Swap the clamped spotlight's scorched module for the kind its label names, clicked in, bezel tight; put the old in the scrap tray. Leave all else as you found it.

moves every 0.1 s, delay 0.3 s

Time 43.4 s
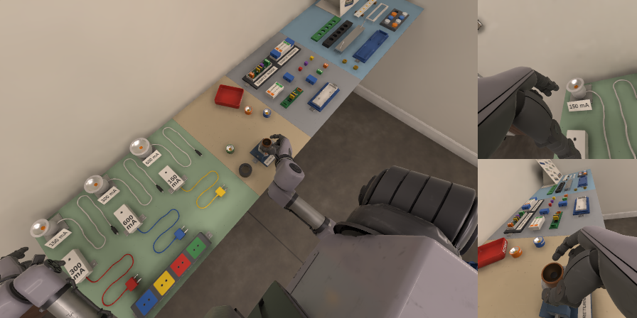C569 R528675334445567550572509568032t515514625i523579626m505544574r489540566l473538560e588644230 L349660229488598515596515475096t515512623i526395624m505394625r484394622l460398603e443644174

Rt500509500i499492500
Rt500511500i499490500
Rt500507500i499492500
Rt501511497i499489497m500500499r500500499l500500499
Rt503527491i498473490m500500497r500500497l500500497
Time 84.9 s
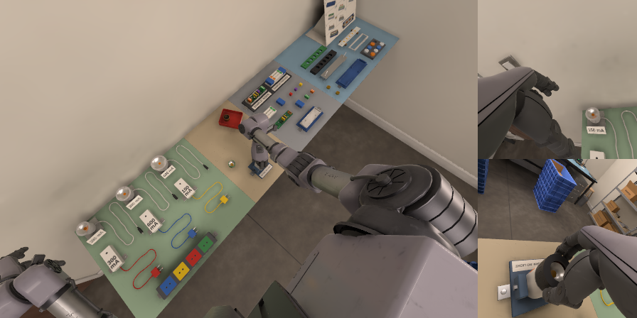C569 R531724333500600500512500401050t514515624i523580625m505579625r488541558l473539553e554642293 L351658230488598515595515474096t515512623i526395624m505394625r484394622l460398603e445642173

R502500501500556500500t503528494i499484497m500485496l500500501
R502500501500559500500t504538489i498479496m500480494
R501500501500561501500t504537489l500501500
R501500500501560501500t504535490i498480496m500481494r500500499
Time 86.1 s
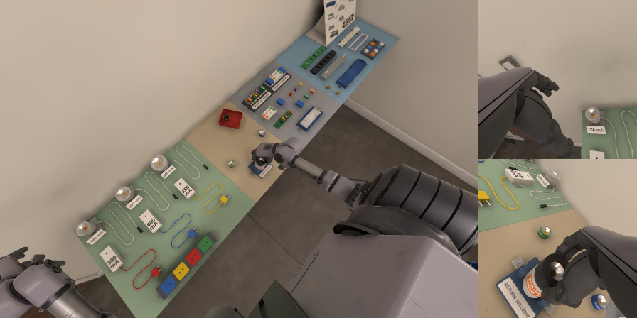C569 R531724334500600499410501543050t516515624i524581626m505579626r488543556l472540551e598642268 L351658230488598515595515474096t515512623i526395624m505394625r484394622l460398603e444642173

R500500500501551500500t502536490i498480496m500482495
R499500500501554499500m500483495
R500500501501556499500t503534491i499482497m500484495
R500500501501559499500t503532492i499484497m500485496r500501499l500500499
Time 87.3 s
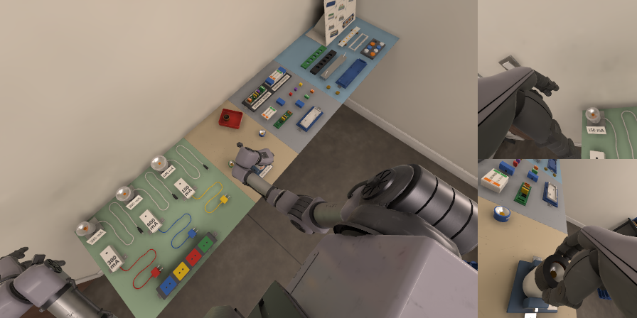C569 R531725333500600500594500533050t514514624i523579625m505578625r488543555l472540551e555651260 L351658230488598515595516474096t515512623i526395624m505394625r484394622l460398603e445642173

R500500502499513500500t501500500m500501500
R501500501499498501500t501500500i500501500
R501500500499483501500t501499500i500501500m500501500
R500501499500468500500t501495500i500505500m500504500r500500501
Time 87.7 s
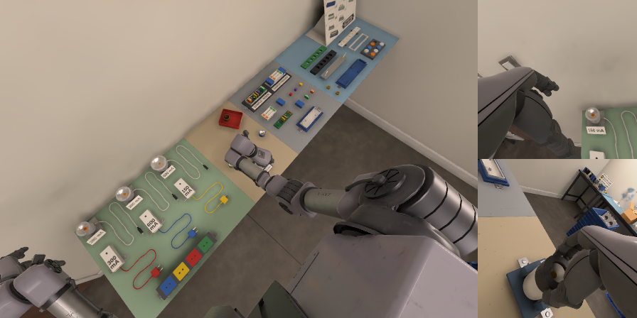C569 R531725334501600501598499482053t513512624i524580626m505580626r488543555l472540551e546648273 L351658230488598515595515474096t515512623i526395624m505394625r484394622l460398603e445642173

R500501499500453500500t501494500i501505500m500506500r500498504l500499504
R500501499500444500500t501497500i500503500m500504500r500497506
R501500500500441500500t501500500r500497507l500499504
R500500500500440500500t500502500r500499505l500499504
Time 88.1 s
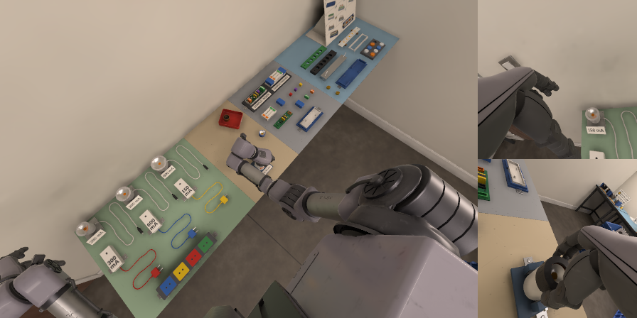C569 R531725334500600500599500513059t515509625i524584626m505583626r488543556l472540551e548650269 L351658230488598515595515474096t515512623i526395624m505394625r484394622l460398603e445642173

R500500500501440501500r500500504l500499504
R500500499501441501500l500499504
R501500499500440501500l500499502
R500500500500442501500r500500501
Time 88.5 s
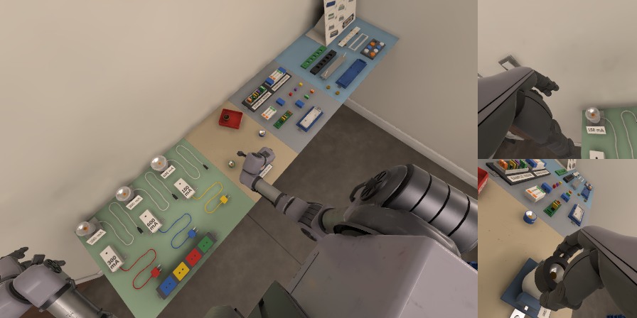C569 R531725334501600499566500575063t515507624i524585626m505585626r489540563l473539556e562652253 L351658230488598515595515474096t515512623i526395624m505394625r484394622l460398603e444642173

R500499501500445501500
R500499501500449501500
R500499501500450501500
R500499501500452501500
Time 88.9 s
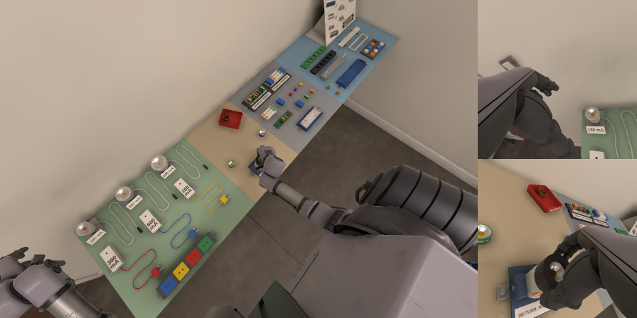C569 R531725334501600499489501599062t515508625i524585626m505585626r489540566l473538559e581649249 L351658230488598515595515474096t515512623i526395624m505394625r484394622l460398603e444642173

R500499500500450501500
R499499500499451501500
R499499500499447501500
R499499501498444501500
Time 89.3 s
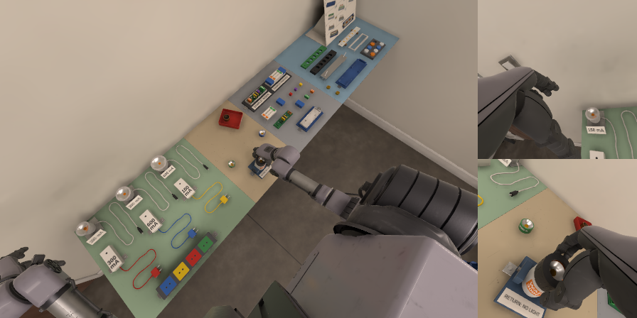C569 R532725334502600500421501562062t515508625i524585626m505585626r489540566l473538559e593645258 L351658230488598515595515474096t515512623i526395624m505394625r484394622l460398603e444642173

R499498501498441501500
R498498501498440501500
R498498500498441501500
R498499500498441501500
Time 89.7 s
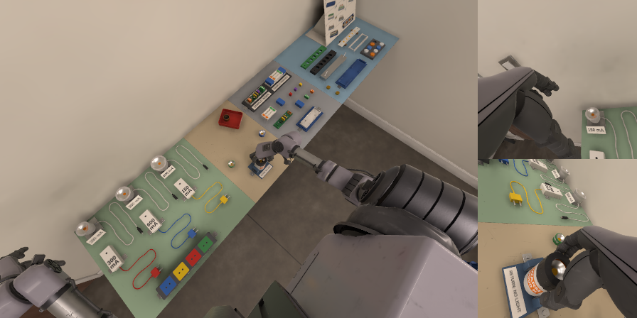C569 R532725334502600501401502490062t515508625i524585626m505585626r489540566l473538559e596641276 L351658230488598515595515474096t515512623i526395624m505394625r484394622l460398603e444642173

R499499500499442500500
R499499499499441499500
R499498499499445499500t500503500i500498500m500497500
R498498500499456499500t500505500i500495500m500495500
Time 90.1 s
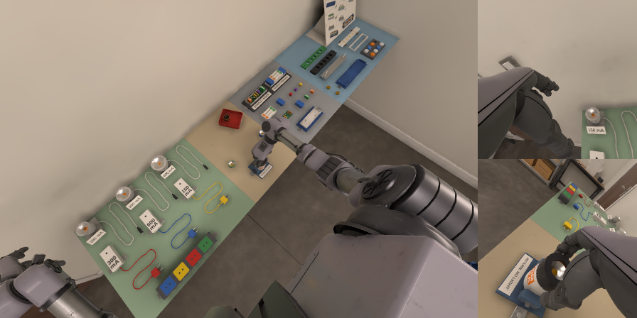C569 R531725334500600501433501426062t515508625i524585626m505585626r489540566l473538559e579642290 L351658230488598515595516474096t515512623i526395624m505394625r484394622l460398603e445642173

R499499500499471499500i500496500m500495500
R500499499499486499500t500504500i500496500m500499500
Rt500504500i500495500
Rt500499500i500499500m500499500
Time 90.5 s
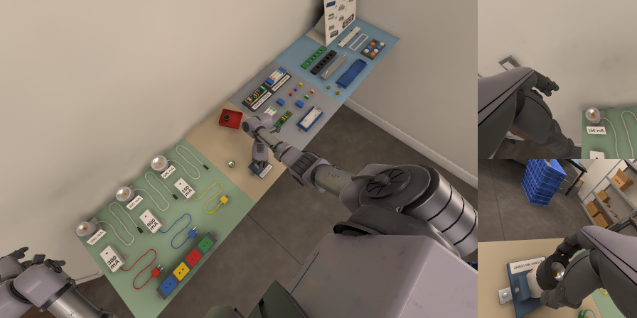C569 R531725334499600500505500400056t515511625i524582626m505582626r489540566l473538559e558642293 L351658230488598515595516474096t515512623i526395624m505394625r484394622l460398603e445642173

Rt501518498i499492499m500490498r500500499l500500499
R499500500500506500500t503539489i499481496m500480494r500500497l500500497
R500500501500516500500t506554477i498472493m500473490
R500500500501529500500r500500497l500500498
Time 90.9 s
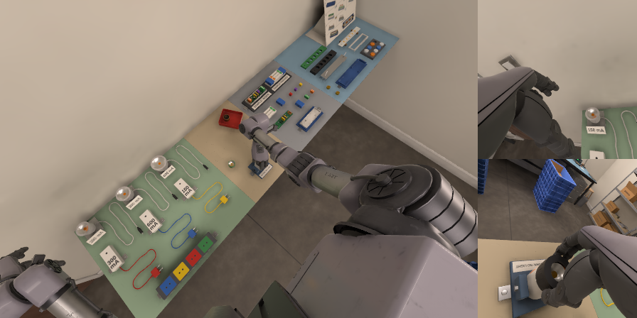C569 R531724334500600500513500401053t515513625i524580626m505581626r489540566l473538559e554642293 L351658230488598515595515474096t515512623i526395624m505394625r484394622l460398603e445642173

R500501500501542500500t506553476i498470492m500470489r500500497l500500498
R499501500500550500500l500500498
R499500501500553501500t507553476r500500497l500500498
R499500501501554501500
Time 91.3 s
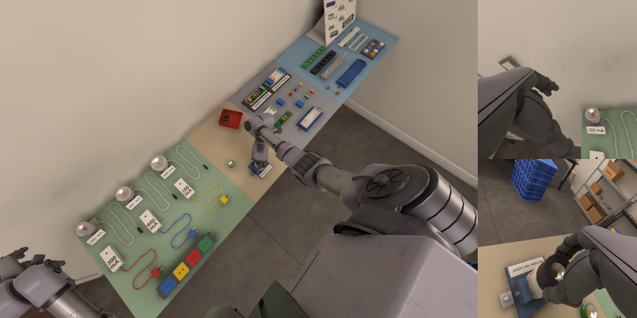C569 R531725334501600501483501401048t515516624i523579625m505580625r489540562l473538556e559642293 L351658230488598515595515474096t515512623i526395624m505394625r484394622l460398603e444642173

R499501501501553501500r500501497l500501498
R499501502501553501500
R499501502501554501500
R500501502501554501500r500501498l500501498
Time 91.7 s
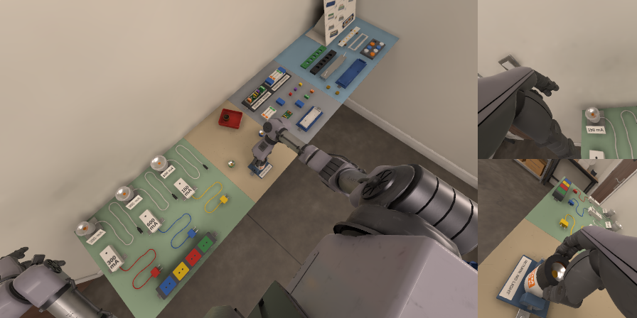C569 R531725333501600500427501432048t514516624i523579625m505580625r489540559l473538554e580642289 L351658230488598515595515474096t515512623i526395624m505394625r484394622l460398603e444641173

R500501502501553500500
R500501503502552500500
R500500503502550500500
R500500503502550499500
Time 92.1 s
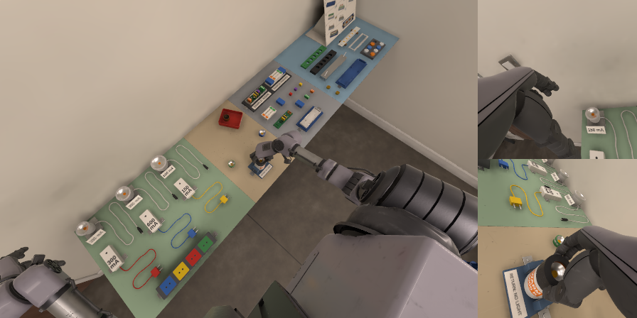C569 R531725333500600498401500511048t515516624i523579625m505580625r488542556l472539552e596641277 L351658230488598515595515474096t515512623i526395624m505394625r484394622l460398603e444641173

R501501503502549499500
R501500502502549499500
R501501502501550499500
R501501502501551499500
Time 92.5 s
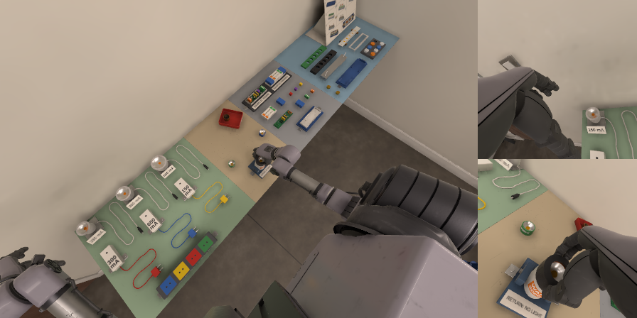C569 R531725333500600498432501573048t516516625i523579625m505579625r488542556l472539551e594645259 L351658230488598515595515474096t515512623i526395624m505394625r484394622l460398603e445642173

R502500502501546499500
R502500502501539499500
R502500502500529499500
R502500502500522499500
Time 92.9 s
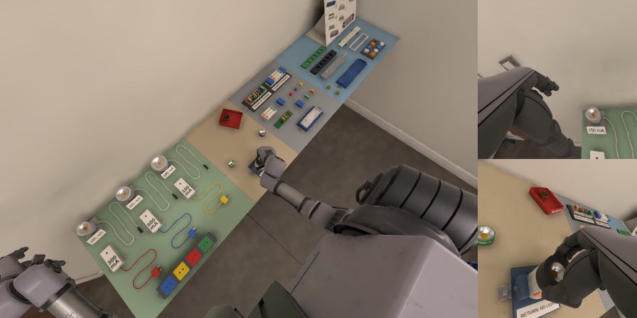C569 R531725333499600499496501600048t516516625i523578625m505579625r488542556l472539551e582649249 L351658230488598515595515474096t515512623i526395624m505394625r484394622l460398603e445642173

R502500501500519498500m500472490r500501500l500501500
R502500501500518498500
R502500501500518499500
R503500501500518499500t507553476i498473492
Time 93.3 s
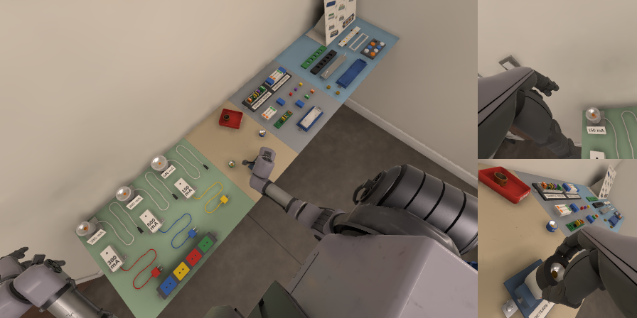C569 R531725333499600500532501595048t515515625i523578625m505578625r488542556l472539551e572651249 L351658230488598515595516474096t515512623i526395624m505394625r484394622l460398603e445642173

R503500501500518499500
R503500500500519499500
R503500500500519499500
R503500500499519499500t510554476i498473493
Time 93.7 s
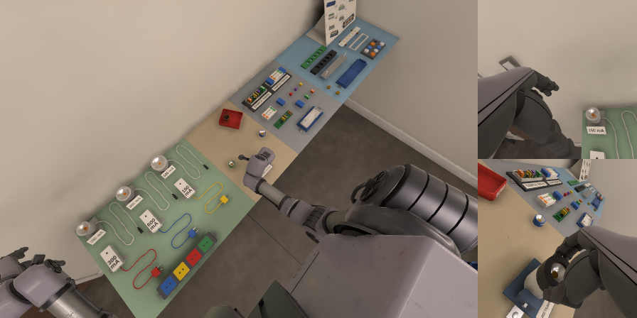C569 R531725334499600500557500582048t513515624i523577625m505579625r488543556l472540551e565652251 L351658230488598515595516474096t515512623i526395624m505394625r484394622l460398603e445642173

R503500499499519499500
R503500499499518499500
R503500499499515499500
R503500498499511499500
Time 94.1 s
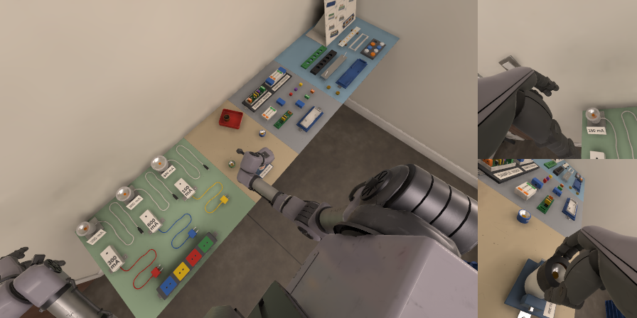C569 R531725334499600500576500565048t511515624i523577625m505579625r488543556l472540551e560652255 L351658230488598515595516474096t515512623i526395624m505394625r484394622l460398603e445642173

R501500499500498500500t517553477i498476493m500472490
hold
hold
Rt516553477
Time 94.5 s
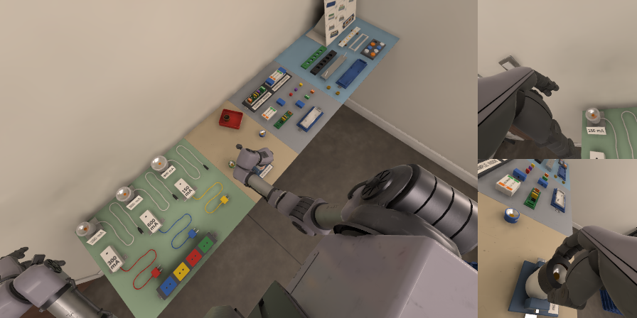C569 R530725335500600501585500552047t506515624i523576625m505579625r488543556l472540551e556652258 L351658230488598515595516474096t515512623i526395624m505394625r484394622l460398603e445642173

hold
Rt512540488i498482496m500480494
Rt503512499i499495499m500494499
Rt499500500i500501500m500501500
Rt499500500
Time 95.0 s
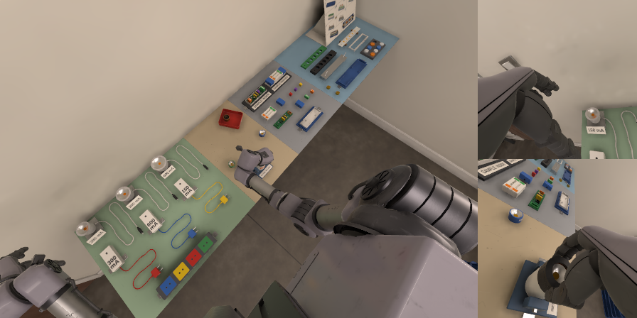C569 R530725334499600501582500557048t510515624i523576625m505579625r488543556l472540551e557652257 L351658230488598515595515474096t515512623i526395624m505394625r484394622l460398603e445642173

R501500499500501500500t500500499i500501500
Ri500501500m500501500
R500498500t500498499i500503500m500503500
R500490500t502496500i501507500m500507500r500499503l500499503
R501481499502501501500t504492500i501509500m500509500r500499505l501498505
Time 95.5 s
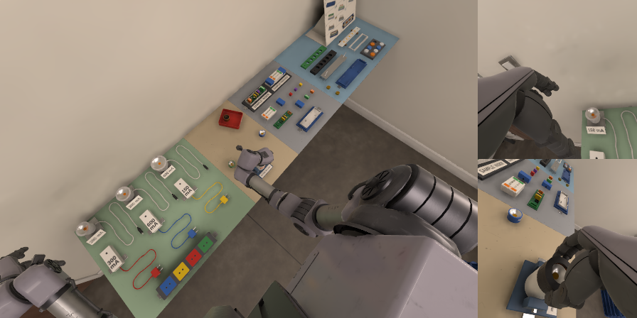C569 R531725334499600501583500556053t509512624i523578625m505581626r488543556l472540551e557652257 L351658230488598515595515474096t515512623i526395624m505394625r484394622l460398603e445642173

R506472496509501504500t504493501i501510500m500510500r500499505l501498506
R512466493518500507500t503493501i501510500m500510500r500499505
R520465488528500511500t502494500i501509500m500509499r500499505l500499503
R523469486534500513500t501496500i500505500m500505499r500499504l500500502
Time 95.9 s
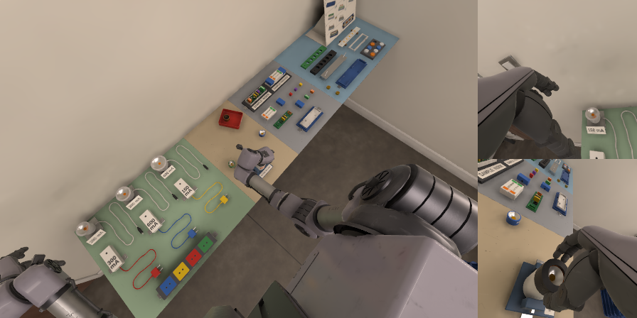C569 R531721334499600502583500556064t511508624i524585625m505588626r488542559l473539554e558652256 L351658230488598515595515474096t515512623i526395624m505394625r484394622l460398603e445642173

R522473486534500513500i500501500m500501500
R518477489530500512500i500498500m500498500r500499501l500500501
R513482493524499510500m500497500
R509488494517499507500m500497500
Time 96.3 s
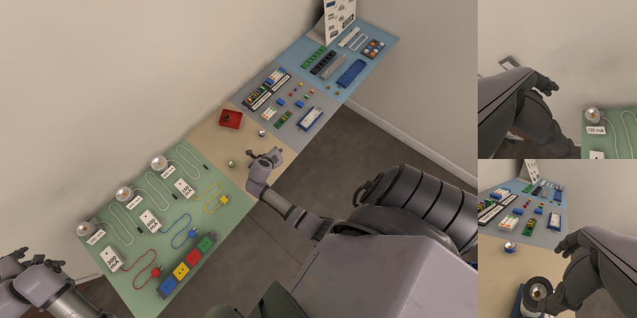C569 R536708332488595530584493554082t515500624i525596625m505598625r489541564l473538558e572650238 L351658230488598515595515474096t515512623i526395624m505394625r484394622l460398603e444642173

R505495497509500504500t500501500i500499500m500497500
hold
Rm500499500
hold
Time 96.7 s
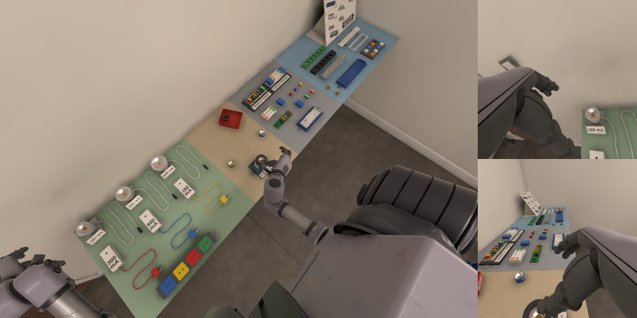C569 R543698329475572564585485550082t515499624i525595625m505596625r489540566l473538559e584645228 L351658230488598515595515474096t515512623i526395624m505394625r484394622l460398603e444641173

hold
hold
R499500500
hold
R499500499
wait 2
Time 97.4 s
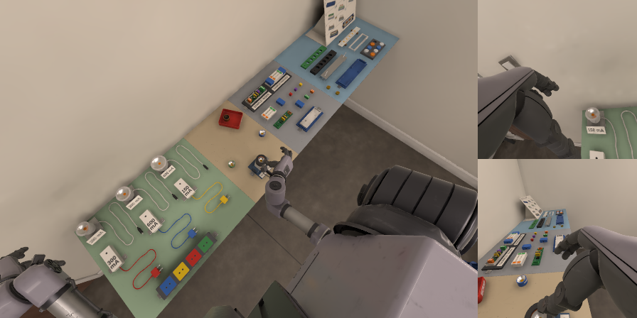C569 R543698329474570566586485550080t515500624i525594625m505594625r489540566l473538559e585644228 L351658230488598515595515474096t515512623i526395624m505394625r484394622l460398603e445642173

hold
hold
hold
hold
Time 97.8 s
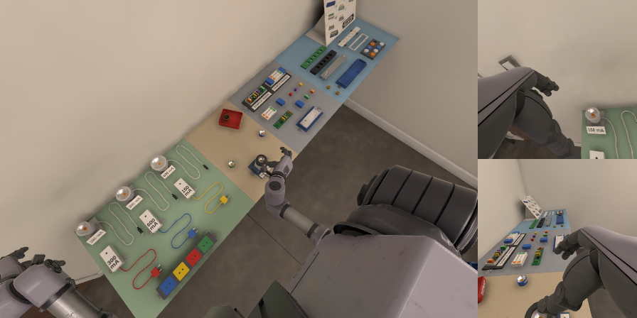C569 R543698329474570566586485549080t515500624i525594625m505594625r489540566l473538559e585644228 L351658230488598515595515474096t515512623i526395624m505394625r484394622l460398603e445642173

hold
hold
hold
hold
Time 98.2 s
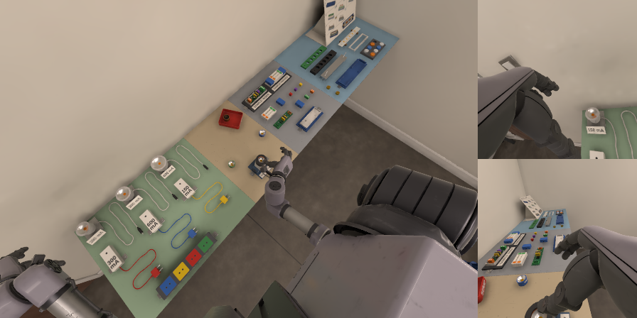C569 R543698329474570566586485549080t515500624i525594625m505594625r489540566l473538559e585644228 L351658230488598515595515474096t515512623i526395624m505394625r484394622l460398603e445642173

hold
hold
hold
hold
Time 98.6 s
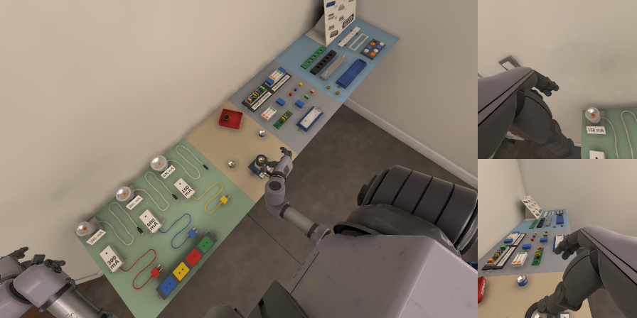C569 R543698329474570566586485549080t515500624i525594625m505594625r489540566l473538559e585644228 L351658230488598515595515474096t515512623i526395624m505394625r484394622l460398603e445642173

done
